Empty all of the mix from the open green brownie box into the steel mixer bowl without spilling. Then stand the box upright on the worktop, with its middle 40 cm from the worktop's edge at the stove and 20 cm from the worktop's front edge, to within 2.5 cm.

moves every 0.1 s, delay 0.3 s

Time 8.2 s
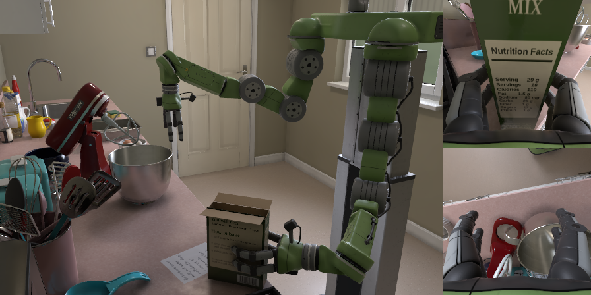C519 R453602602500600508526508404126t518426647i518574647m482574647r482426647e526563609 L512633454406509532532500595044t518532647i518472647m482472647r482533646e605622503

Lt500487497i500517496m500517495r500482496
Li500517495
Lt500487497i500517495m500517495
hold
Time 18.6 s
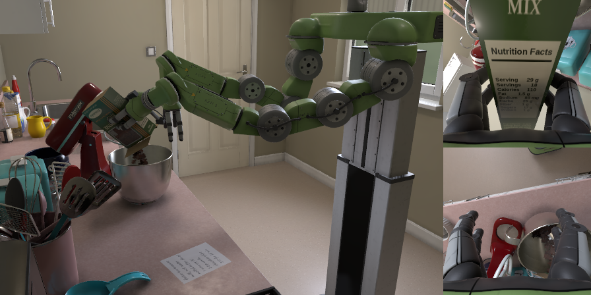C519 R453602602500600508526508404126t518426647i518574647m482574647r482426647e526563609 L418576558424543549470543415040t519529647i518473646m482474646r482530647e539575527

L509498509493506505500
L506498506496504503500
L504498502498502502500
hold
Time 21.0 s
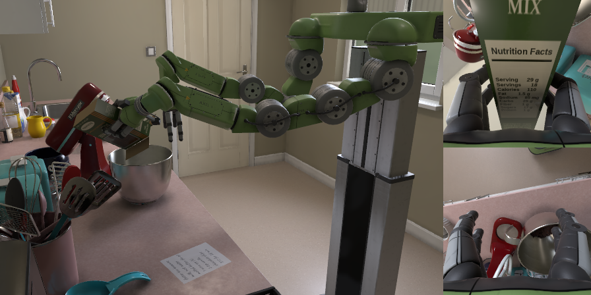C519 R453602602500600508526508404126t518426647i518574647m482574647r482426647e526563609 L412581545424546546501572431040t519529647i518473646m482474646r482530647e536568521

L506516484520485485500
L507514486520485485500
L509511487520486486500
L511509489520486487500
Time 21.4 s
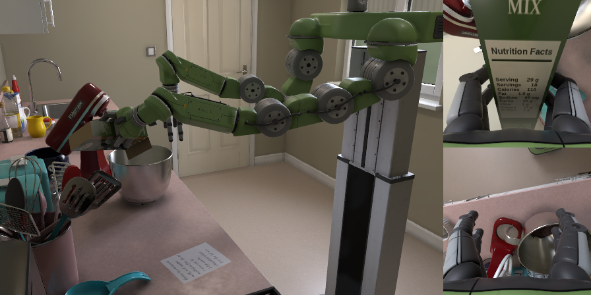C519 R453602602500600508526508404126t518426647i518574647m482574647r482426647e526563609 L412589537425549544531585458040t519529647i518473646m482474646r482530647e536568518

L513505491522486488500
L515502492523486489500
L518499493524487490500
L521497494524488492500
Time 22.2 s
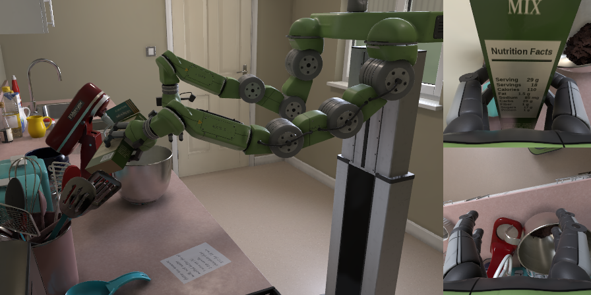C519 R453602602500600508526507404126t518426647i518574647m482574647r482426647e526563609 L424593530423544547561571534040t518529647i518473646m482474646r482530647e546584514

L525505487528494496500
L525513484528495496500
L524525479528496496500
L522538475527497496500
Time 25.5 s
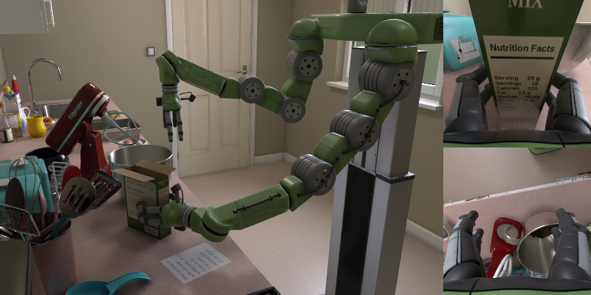C519 R453602602500600508526508404126t518426647i518574647m482574647r482426647e526563609 L445634512419509558559501581058t518538647i518464647m482463647r482537647e565605504

L506499497t500510500i500490500m500490500r500510500
L512499492t500515500i500485500m500486500r500515500
L519498487t500517500i500483500m500483500r500517500
L526498482t500517500i500482500m500482500r500518500
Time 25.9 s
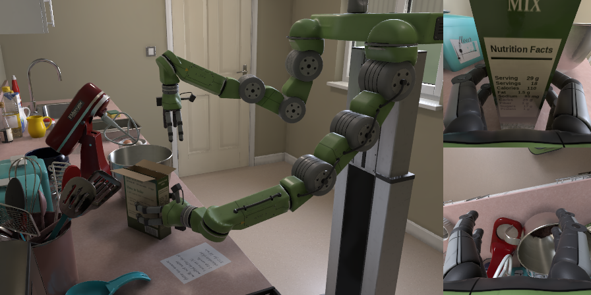C519 R453602602500600508526508404126t518426647i518574647m482574647r482426647e526563609 L446634512419509558559501581069t518543647i518458647m482457647r482543647e565606504

L532498478t500518500i500482500m500482500r500518500
L536495475t500511500i500485499m500485499r500515499
L537492474t500508499
L534486476t500505499i500496500
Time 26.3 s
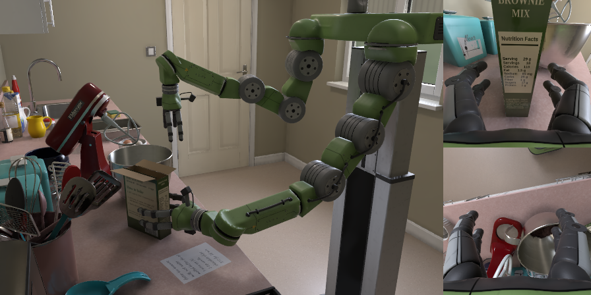C519 R453602602500600508526508404126t518426647i518574647m482574647r482426647e526563609 L456633504419509558558501581115t518566647i518435647m482435647r482565647e574611504

L530478479t500502499r500501500
L523476484
L514481490
L507488495
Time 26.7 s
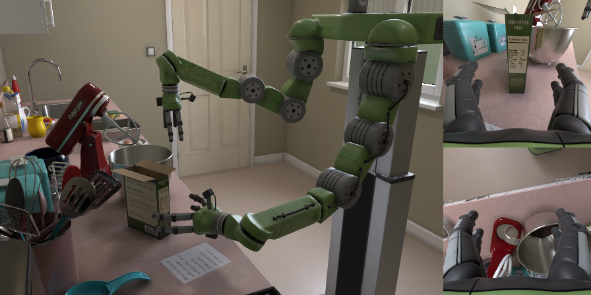C519 R453602602500600508526508404126t518426647i518574647m482574647r482426647e526563609 L471628494419509558558501581126t518574646i518425646m482426646r482574646e584615503

L503494498
L501498500500500500500
L501499501
hold
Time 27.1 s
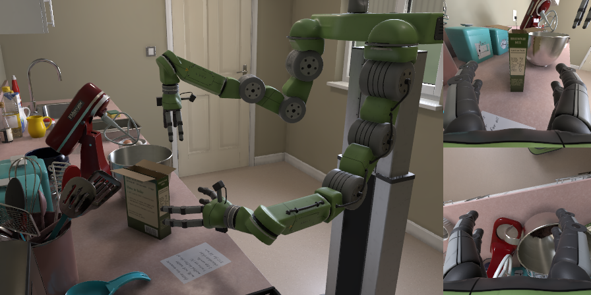C519 R453602602500600508526508404126t518426647i518574647m482574647r482426647e526563609 L475622491419509558559501581126t518573646i518426647m482426646r482574646e586616502

hold
hold
hold
hold
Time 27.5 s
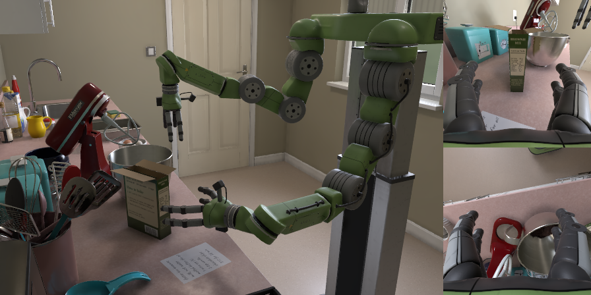C519 R453602602500600508526508404126t518426647i518574647m482574647r482426647e526563609 L475622491419509558558501581126t518573646i518426647m482426646r482574646e587616503

hold
hold
hold
hold
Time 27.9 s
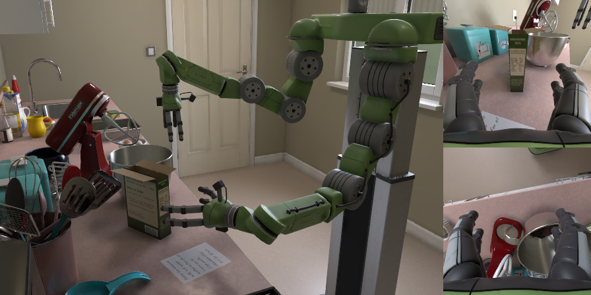C519 R453602602500600508526508404126t518426647i518574647m482574647r482426647e526563609 L475622491419509558558501581126t518573646i518426647m482426646r482574646e586616503

done
